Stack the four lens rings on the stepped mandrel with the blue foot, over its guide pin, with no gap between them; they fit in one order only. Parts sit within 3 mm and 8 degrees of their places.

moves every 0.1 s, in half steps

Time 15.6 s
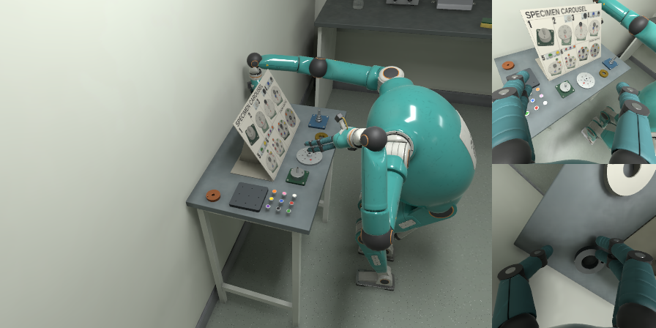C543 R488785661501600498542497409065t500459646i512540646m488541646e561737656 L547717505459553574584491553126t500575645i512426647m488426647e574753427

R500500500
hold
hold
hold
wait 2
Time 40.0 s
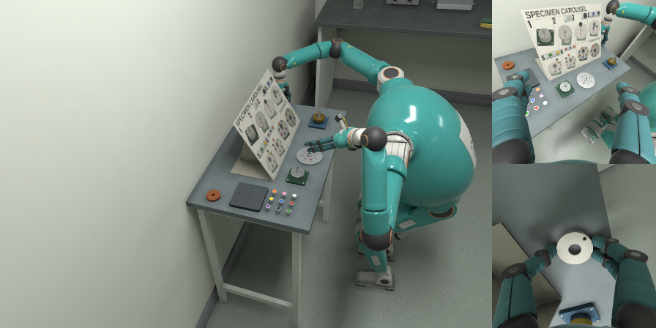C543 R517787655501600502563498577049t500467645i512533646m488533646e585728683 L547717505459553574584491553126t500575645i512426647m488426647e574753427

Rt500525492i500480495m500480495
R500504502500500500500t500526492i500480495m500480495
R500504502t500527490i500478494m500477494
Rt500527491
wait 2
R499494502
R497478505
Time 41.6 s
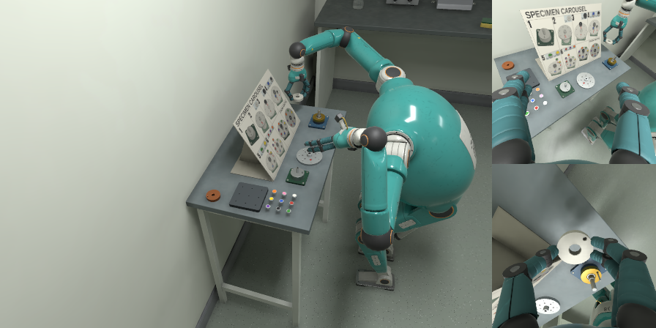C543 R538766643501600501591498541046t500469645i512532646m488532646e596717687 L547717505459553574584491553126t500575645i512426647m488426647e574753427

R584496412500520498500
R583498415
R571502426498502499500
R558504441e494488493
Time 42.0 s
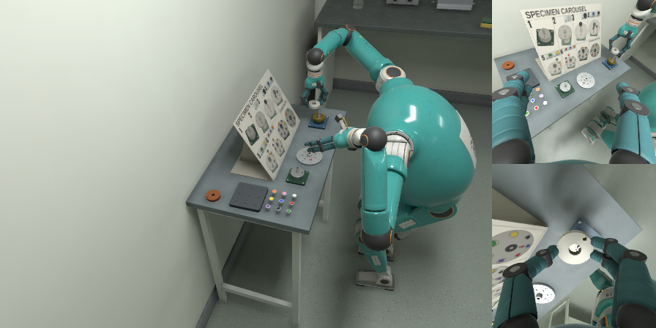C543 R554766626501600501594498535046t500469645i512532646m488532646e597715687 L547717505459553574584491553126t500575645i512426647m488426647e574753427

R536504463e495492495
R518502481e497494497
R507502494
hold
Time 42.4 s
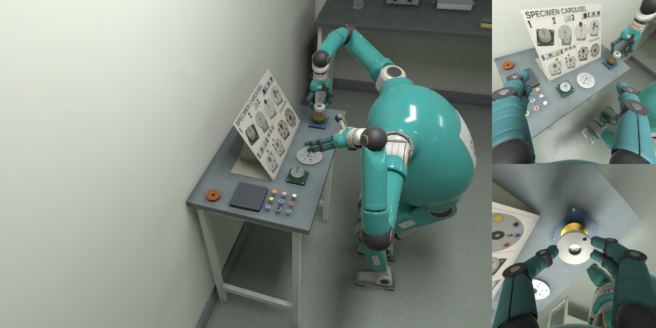C543 R558767622502600501594498535046t500469645i512532646m488532646e596713686 L547717505459553574584491553126t500575645i512426647m488426647e574753427

hold
R500500500
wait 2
R500502500
R500504500
R501506498
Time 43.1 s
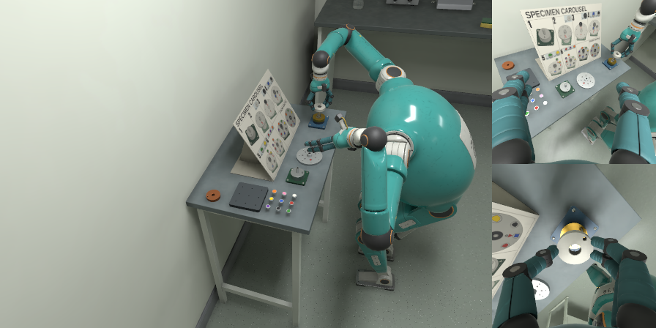C543 R558767622502600501593498535046t500469645i512532646m488532646e596714686 L547717505459553574584491553126t500575645i512426647m488426647e574753427

R500510498
R500510500
R500510500
R500510500
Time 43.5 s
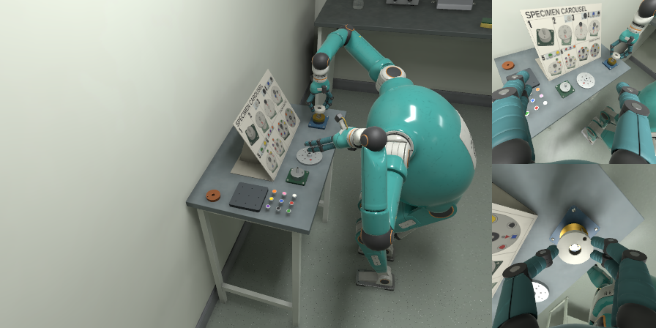C543 R558769622502600501593498535046t500469645i512532646m488532646e596715686 L547717505459553574584491553126t500575645i512426647m488426647e574753427

R500510500
R500510500
R500512500
R500512500
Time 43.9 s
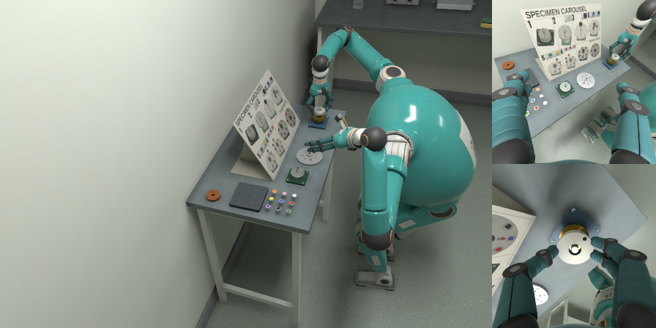C543 R558772622502600501593498535046t500469645i512532646m488532646e596716686 L547717505459553574584491553126t500575645i512426647m488426647e574753427

R500510500
R500510500
R500510500
R500510500
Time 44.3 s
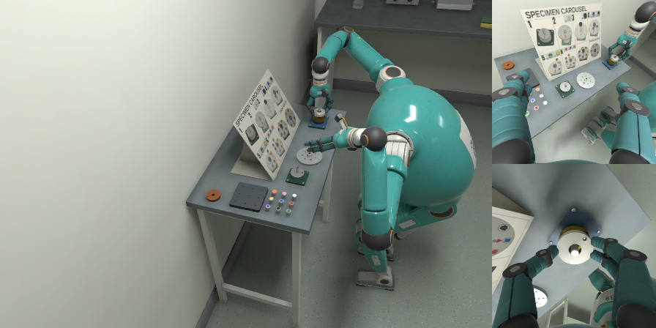C543 R558774622502600501593498536046t500469645i512532646m488532646e595717686 L547717505459553574584491553126t500575645i512426647m488426647e574753427

R500510500
R500510500
R500510500
R500510500
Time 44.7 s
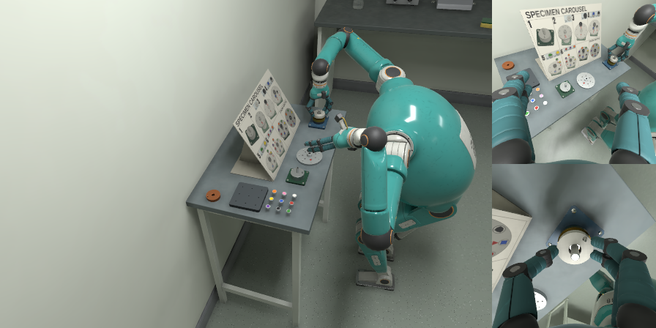C543 R558776622502600501593498535046t500469645i512532646m488532646e595718687 L547717505459553574584491553126t500575645i512426647m488426647e574753427

R500510500
R500510500
R500510500
R500508500500498500500
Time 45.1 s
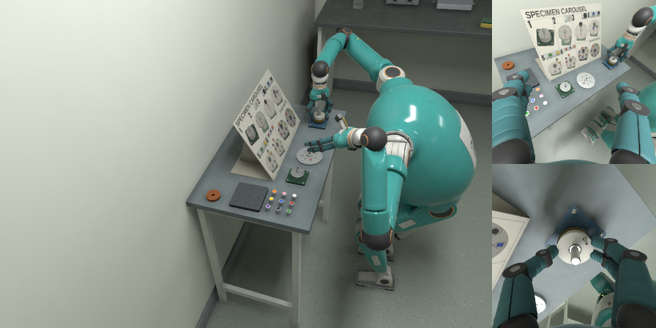C543 R558778622502600501593498536046t500469645i512532646m488532646e595719687 L547717505459553574584491553126t500575645i512426647m488426647e574753427

hold
R500504500
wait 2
R500502500t500514497i500489498m500489498
Rt500501500i500499500m500499500
R500500500t500499500i500501500m500501500
R500498500t500497500i500503500m500503500
R500490500t500497500i500503500m500503500
R500474500t500492500i500508500m500508500
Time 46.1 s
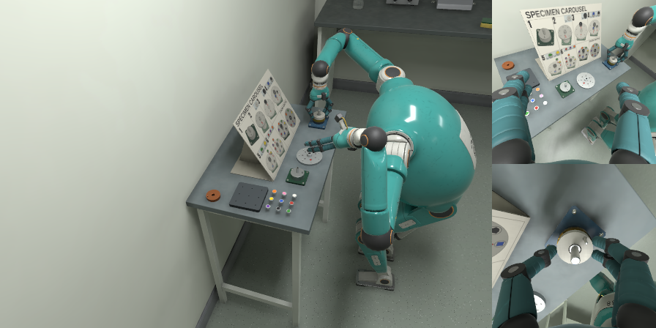C543 R558778622502600501593498536053t500465645i512535646m488535646e595718687 L547717505459553574584491553126t500575645i512426647m488426647e574753427

R499444502t500486500i500513500m500513500
R492414510500502502500i500511500
R479400525502504510500m500507500
R467400543503508520500t500497500
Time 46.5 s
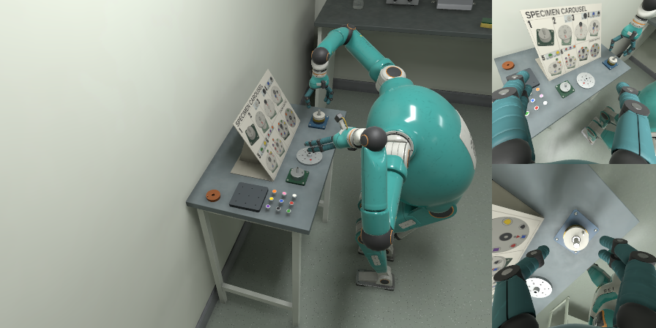C543 R556761625499600501594501535077t500452645i512546646m488547646e598713686 L547717505459553574584491553126t500575645i512426647m488426647e574753427

R454414560504514544500e561474516
R447430570507518564500e586484527
R453444564508516568500
R462458550506512560500
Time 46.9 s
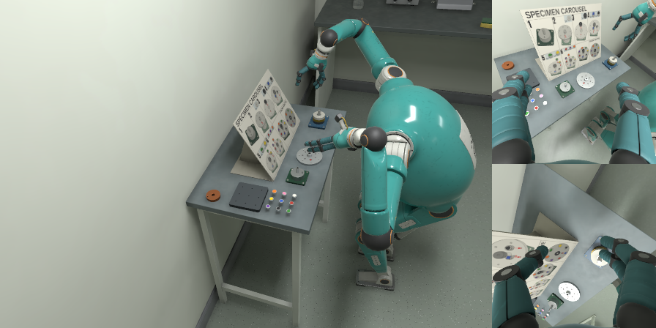C543 R545745639460591508589537525079t500451645i512547646m488547646e614710691 L547717505459553574584491553126t500575645i512426647m488426647e574753427

R475474533503506538500
R486488518500502518500
R493496506500502508500
hold
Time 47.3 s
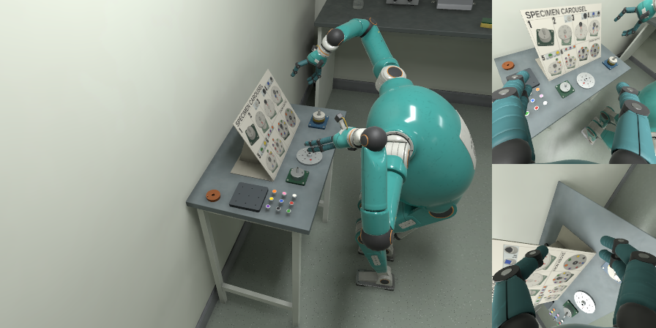C543 R541741644443582510581554523079t500451645i512547646m488547646e621711693 L547717505459553574584491553126t500575645i512426647m488426647e574753427

hold
hold
B500501500
B500504501
B501507502
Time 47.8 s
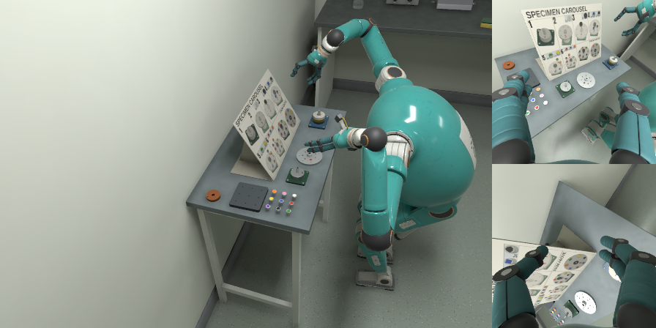C543 R540741643443582510581554523079t500451645i512547646m488547646e621711692 L547717504459553574584491553126t500575645i512426647m488426647e574753427

B501509503
B501512503
B502514504
B502517505
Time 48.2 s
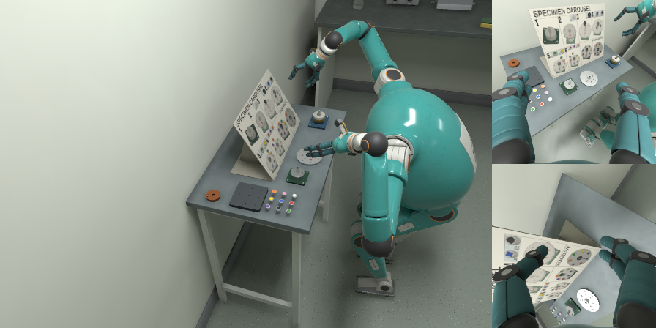C543 R537741636443582510581554524079t500451645i512547646m488547646e617711688 L545717497458553574584491554126t500575645i512426647m488426647e573753422

B502519505
B502521506
B502524506
B502526507
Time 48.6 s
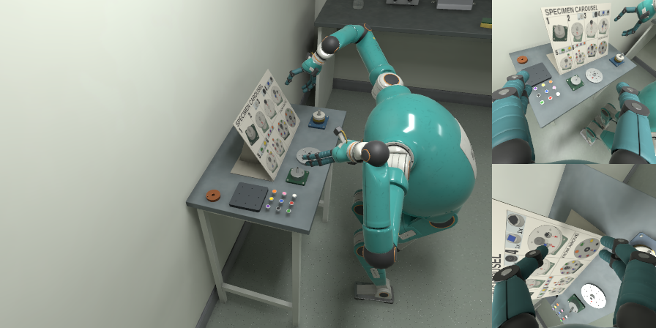C543 R532741625443582509581554525079t500451645i512547646m488547646e612711679 L542717487456553573583491556126t500575645i512426647m488426647e572753412

B503528508
B503529508
B503531508
B503533509
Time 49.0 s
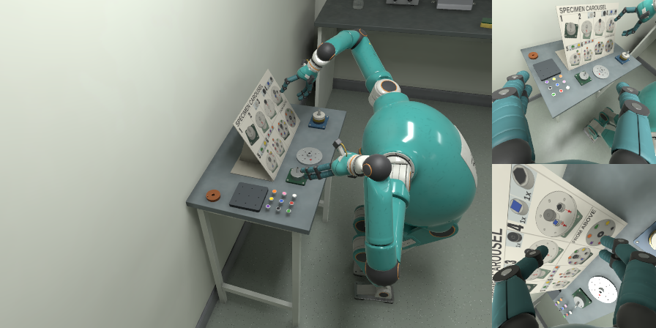C543 R525741610443582507580554527079t500451645i512547646m488547646e604711666 L539717472455553572581491558126t500575645i512426647m488426647e570753398

B504535510
B504536510
B503536510
B503537510
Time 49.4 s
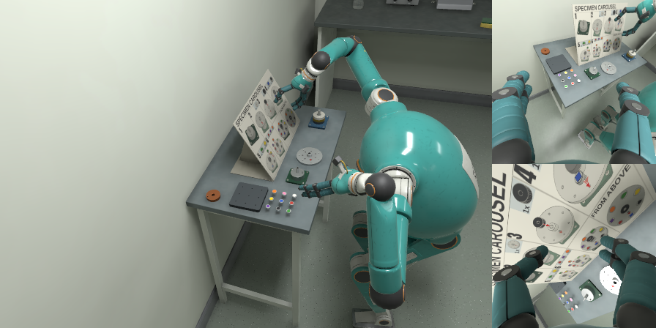C543 R518741592443582505579554530079t500451645i512547646m488547646e595711650 L536717454452553570579491560126t500575645i512426647m488426647e569753382

B504539511
B504539511
B504539511
B504540511
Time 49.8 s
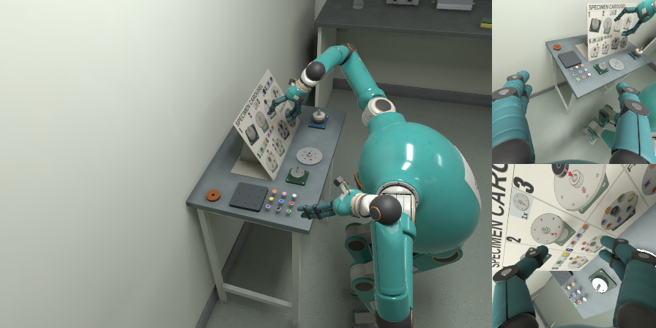C543 R510741572442582504578554532079t500451645i512547646m488547646e585711633 L533717435450553569577491563126t500575645i512426647m488426647e569753364

B504540511
B504540511
B504539511
B503539511
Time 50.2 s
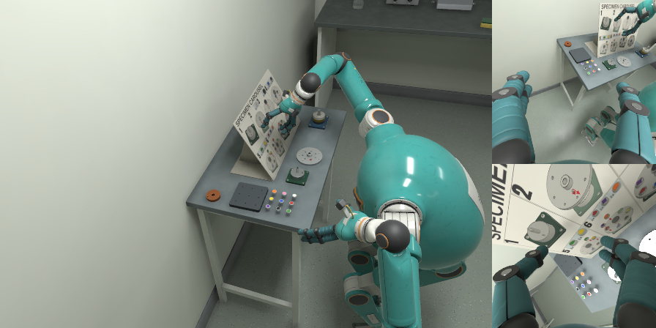C543 R503741551442582502577554535079t500451645i512547646m488547646e576711615 L530717415448553567575491565126t500575645i512426647m488426647e569753345

B503538510
B504538510
B504537510
B503535510
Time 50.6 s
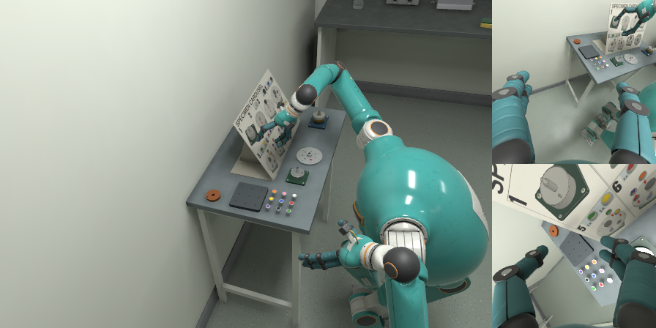C543 R497741531442582500576554537079t500451645i512547646m488547646e568711597 L529717396446553565573491568126t500575645i512426647m488426647e569753327

B503533509
B503532509
B503531509
B503529508
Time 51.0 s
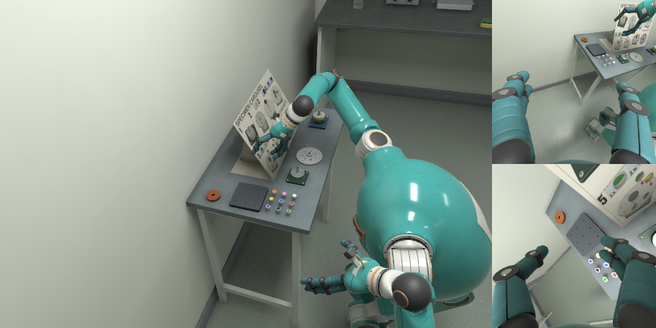C543 R493741515442582498575554539079t500451645i512547646m488547646e562711582 L528717380444553564571491570126t500575645i512426647m488426647e570753312

B503527507
B503525507
B502523507
B502521506
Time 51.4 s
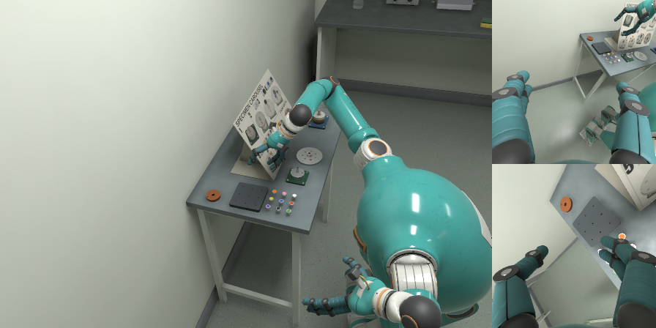C543 R489741502442582497574554541079t500451645i512547646m488547646e557711570 L528717368443553563570491571126t500575645i512426647m488426647e571753300

B502519505
B502516504
B501513503
B501511503
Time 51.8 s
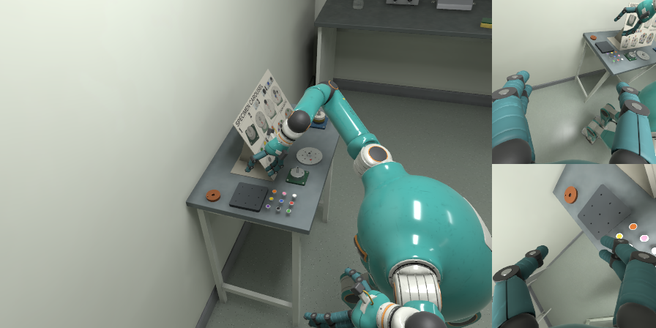C543 R488741494442582496573554542079t500451645i512547646m488547646e554711562 L527717360442553562569491572126t500575645i512426647m488426647e572753293

B501508503
B501505502
B500503500
hold
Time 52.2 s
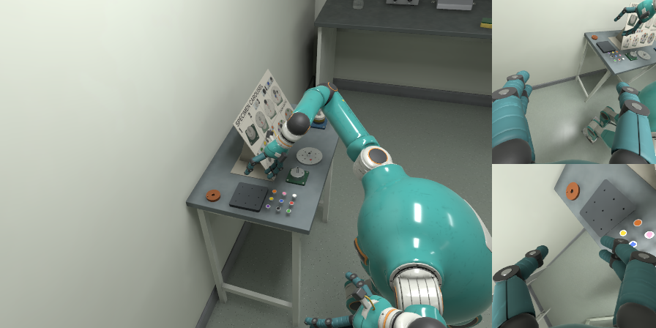C543 R487741491442582496573554542079t500451645i512547646m488547646e553711559 L527717358442553562569491572126t500575645i512426647m488426647e572753290

hold
hold
hold
R493504504
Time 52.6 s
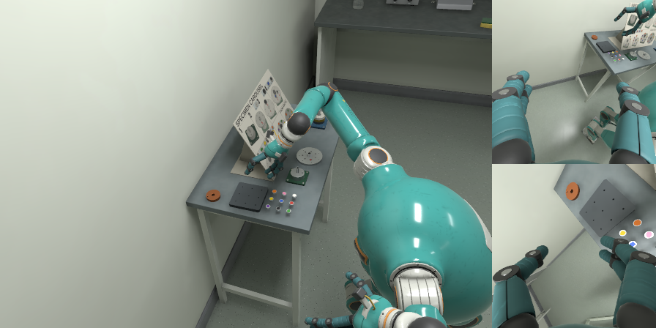C543 R487741491442582496573554542079t500451645i512547646m488547646e553711559 L527717358442553562569491572126t500575645i512426647m488426647e572753290

R482508510
R456518523501498496500
R432530534502498489500
R415538542503498477500
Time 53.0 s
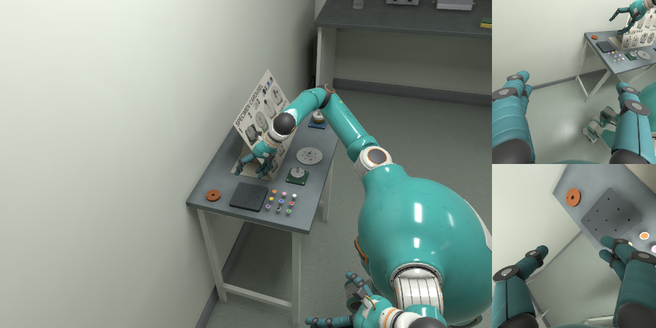C543 R476746497448585496576549543079t500451645i512547646m488547646e551713559 L527717358442553562569491572126t500575645i512426647m488426647e572753290

R408542544504498466500
R405544541505496462500
R408546536507496459500e413512442
R415548530505498462500e415512434
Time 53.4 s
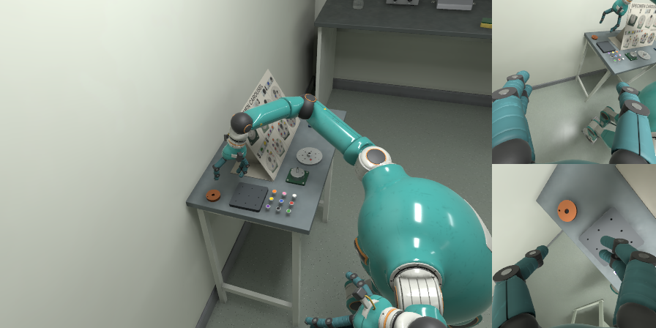C543 R457756506475597498586523546079t500451645i512547646m488547646e534716550 L527717358442553562569491572126t500575645i512426647m488426647e572753290

R423548524504498466500e419512427
R432560524505498468500e424524423
R437574521504496472500
R451584518503496479500
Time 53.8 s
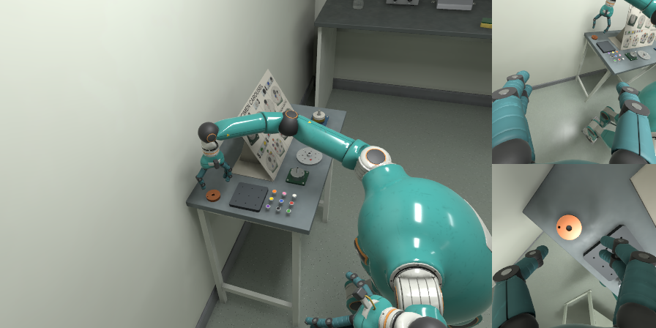C543 R443771511499600500587501549079t500451645i512547646m488547646e517722533 L527717358442553562569491572126t500575645i512426647m488426647e572753290

R468580512504498489500
R483560508
R493534504502500500500
R497514503
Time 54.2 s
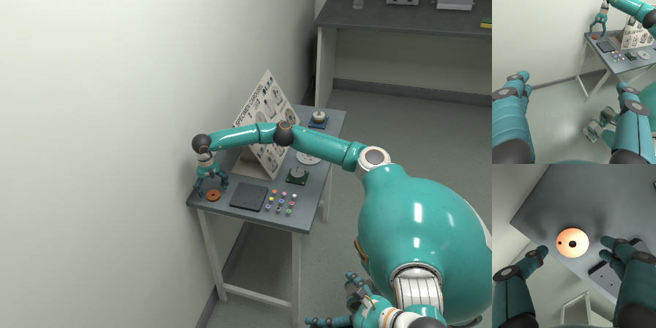C543 R440782513502600501587497549079t500451645i512547646m488547646e512728527 L527717358442553562569491572126t500575645i512426647m488426647e572753290

R498506500
hold
hold
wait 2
R497508497t500509500i500492500m500492500
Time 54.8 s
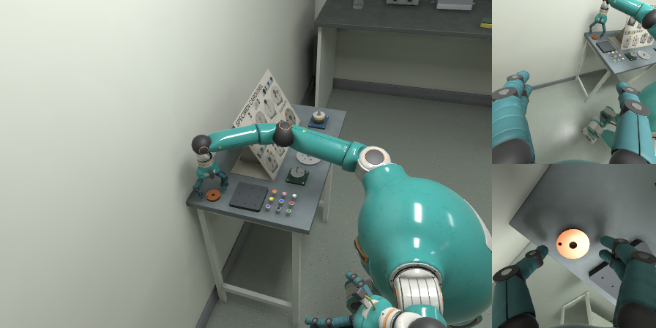C543 R439782513502600501587498549079t500451645i512547646m488547646e512728527 L527717358442553562569491572126t500575645i512426647m488426647e572753290

R497518495t500513500i500487500m500488500
R497522497m500488500
R500520498t500511500i500488500m500488500
R500514500t500511500i500489500m500488500
